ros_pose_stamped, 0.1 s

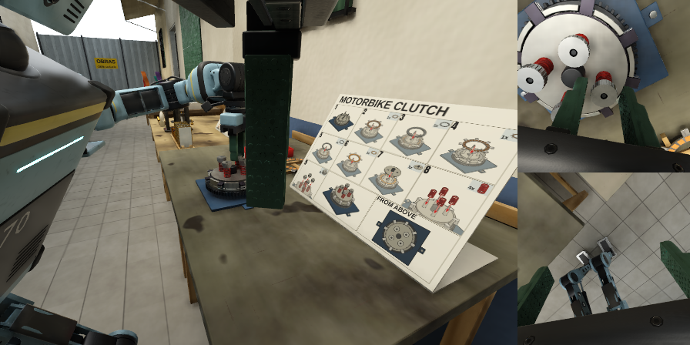R 398 -338 253, 0 0 -100, -35 -94 0, 110. L 477 273 98, -1 1 -100, 53 85 0, 34. Base. Camera 389 -398 307, 21 91 -36, 98 -22 1
right_pose: {position: {x: 0.3980, y: -0.3380, z: 0.2529}, orientation: {x: 0.984, y: -0.180, z: 0.000, w: 0.000}}
right_gripper: {position: 0.1100}
left_pose: {position: {x: 0.4769, y: 0.2728, z: 0.0977}, orientation: {x: -0.276, y: -0.961, z: -0.002, w: 0.005}}
left_gripper: {position: 0.0338}
base: {forward: 0.0000, left: 0.0000, turn_left: 0.000}

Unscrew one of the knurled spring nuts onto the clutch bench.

right_pose: {position: {x: 0.3981, y: -0.3381, z: 0.2527}, orientation: {x: 0.984, y: -0.180, z: 0.000, w: 0.000}}
left_pose: {position: {x: 0.4769, y: 0.2728, z: 0.0977}, orientation: {x: -0.276, y: -0.961, z: -0.001, w: 0.004}}
left_gripper: {position: 0.0098}
